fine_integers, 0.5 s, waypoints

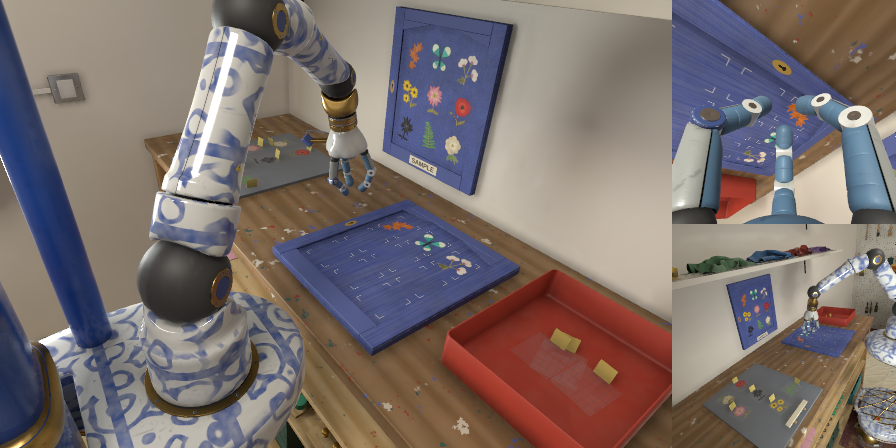R 520 266 133, 19 -3 -98, 97 14 19, 28, tips 0 -22 146, 19 11 146, -19 11 147. Base. Camera -36 -451 593, 49 69 -53, 82 -56 3
51958,26594,13252,19504,22427,1585,2771,0,-2201,14643,1896,1053,14637,-1882,1114,14672,0,0,0

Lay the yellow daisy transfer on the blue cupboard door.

47478,30018,13186,21089,21208,2311,2788,0,-2200,14692,1902,1062,14632,-1846,1145,14655,2,12,2
